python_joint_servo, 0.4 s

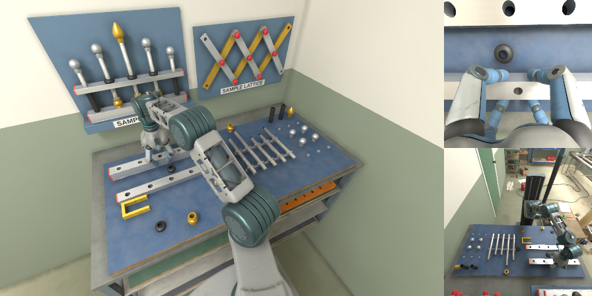R joints 16 -35 47 61 0 72 -27, 691 115 55, 0 0 -100, 70 71 0, 55, tips 0 -36 157, 37 0 157, 0 37 157, -37 0 157. Torso joints 586. Base. Head -25 43. Camera 15 128 684, 66 -31 -68, -42 -91 0
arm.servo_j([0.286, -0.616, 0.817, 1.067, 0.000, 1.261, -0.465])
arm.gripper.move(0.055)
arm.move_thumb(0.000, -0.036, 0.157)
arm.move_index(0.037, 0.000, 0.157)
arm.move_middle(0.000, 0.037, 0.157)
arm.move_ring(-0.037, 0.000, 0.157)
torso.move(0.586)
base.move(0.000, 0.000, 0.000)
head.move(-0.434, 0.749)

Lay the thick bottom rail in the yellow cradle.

arm.servo_j([0.309, -0.646, 0.730, 1.120, 0.001, 1.293, -0.458])
arm.gripper.move(0.040)
arm.move_thumb(0.000, -0.008, 0.143)
arm.move_index(-0.005, 0.000, 0.134)
arm.move_middle(0.000, -0.005, 0.133)
arm.move_ring(0.005, 0.000, 0.134)
